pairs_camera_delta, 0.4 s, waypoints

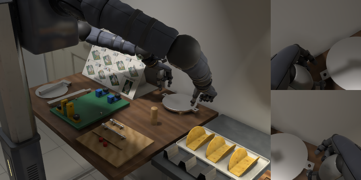R 268 49 1291, -23 72 66, 75 -30 59, 25, tips 15 19 125, 15 76 126, 7 43 74, -10 41 66, -21 39 59. L 141 -18 1420, 9 93 36, -75 30 -59, 27, tips 15 -18 125, 15 -75 126, 6 -44 74, -10 -41 65, -22 -39 60. Base. Camera 699, 0 -89 -46

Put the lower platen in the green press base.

R: position x=+0 y=+0 z=+0 grip=-18 thumb thumb_x=+1 thumb_y=+7 thumb_z=-1 index index_x=+1 index_y=-10 index_z=-2 middle middle_x=+0 middle_y=+0 middle_z=-2 ring ring_x=+0 ring_y=+0 ring_z=-1 little little_x=+0 little_y=+0 little_z=-1 | L: position x=+0 y=+0 z=+0 grip=-11 thumb thumb_x=+1 thumb_y=-6 thumb_z=-1 index index_x=+1 index_y=+6 index_z=-1 middle middle_x=+0 middle_y=+0 middle_z=+0 ring ring_x=+0 ring_y=+0 ring_z=+0 little little_x=+0 little_y=+0 little_z=+0 | base forward=+0 left=+0 turn_left=+0.0
